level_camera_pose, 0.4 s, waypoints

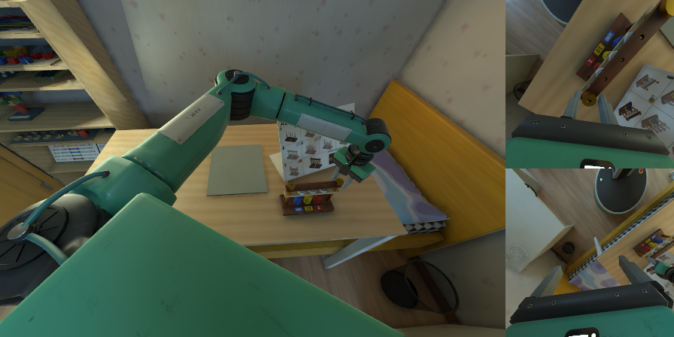R 516 197 21, 0 100 0, -89 0 45, 110. L 309 498 344, -1 100 0, -55 -1 84, 34. Base. Head 27 51. Camera 659, 0 78 63, 100 0 0
R629549255500600500411500545110 L577624336499600500445499584034 B500500500 E500500

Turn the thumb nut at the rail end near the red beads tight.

L577624336499600500401499515034 E499500
